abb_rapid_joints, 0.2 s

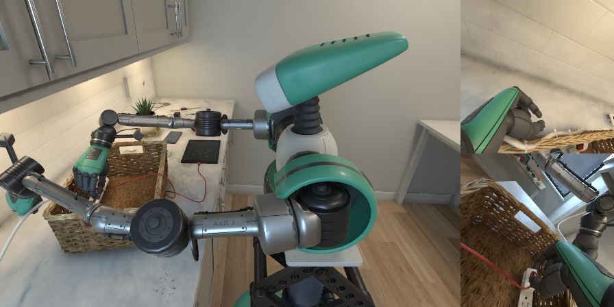R joints 89 14 -65 52 101 -73 -61, 625 16 1030, 16 9 -98, -3 100 8, 4, tips 15 33 123, 16 62 124, 6 44 74, -10 40 65, -21 39 59. L joints 87 13 -53 36 75 -62 62, 749 60 1057, 2 -82 -57, -84 -32 43, 0, tips 15 -37 124, 16 -57 125, 6 -44 74, -10 -40 66, -21 -40 59. Torso joints 258. Base. Camera 182 604 1494, 7 -88 -47, -100 -8 1
T_ROB_R: MoveAbsJ [88.8,13.5,-65.2,51.8,100.5,-73.2,-61.2], vmax, fine, tool0;
T_ROB_R: g_MoveTo 4.2;
T_ROB_R: Set_thumb [15.5,33.4,123.2];
T_ROB_R: Set_index [16.0,61.5,124.5];
T_ROB_R: Set_middle [6.4,43.7,73.8];
T_ROB_R: Set_ring [-9.6,40.3,65.4];
T_ROB_R: Set_little [-21.4,39.1,59.4];
T_ROB_L: MoveAbsJ [87.4,12.9,-53.2,36.3,75.3,-62.1,62.5], vmax, fine, tool0;
T_ROB_L: g_MoveTo 0.0;
T_ROB_L: Set_thumb [14.8,-36.8,124.3];
T_ROB_L: Set_index [16.2,-56.9,125.4];
T_ROB_L: Set_middle [6.3,-43.6,74.4];
T_ROB_L: Set_ring [-10.0,-39.9,65.8];
T_ROB_L: Set_little [-21.3,-39.5,59.4];
Set_torso [257.8];
Set_base [0.0,0.0,0.0];

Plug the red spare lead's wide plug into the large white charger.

T_ROB_R: MoveAbsJ [88.5,13.3,-65.2,51.5,100.4,-73.0,-61.5], vmax, fine, tool0;
T_ROB_R: g_MoveTo 9.1;
T_ROB_R: Set_thumb [15.0,28.3,124.1];
T_ROB_R: Set_index [15.1,64.4,125.3];
T_ROB_R: Set_middle [6.4,43.7,74.7];
T_ROB_R: Set_ring [-9.6,40.3,66.1];
T_ROB_R: Set_little [-21.3,39.2,60.1];
T_ROB_L: MoveAbsJ [86.7,12.7,-53.1,36.0,75.1,-61.4,62.0], vmax, fine, tool0;
T_ROB_L: g_MoveTo 0.5;
T_ROB_L: Set_thumb [14.8,-36.5,124.3];
T_ROB_L: Set_index [16.1,-57.1,125.4];
T_ROB_L: Set_middle [6.2,-43.5,73.7];
T_ROB_L: Set_ring [-10.1,-39.9,65.4];
T_ROB_L: Set_little [-21.1,-39.6,59.5];
Set_base [0.1,0.0,0.0];
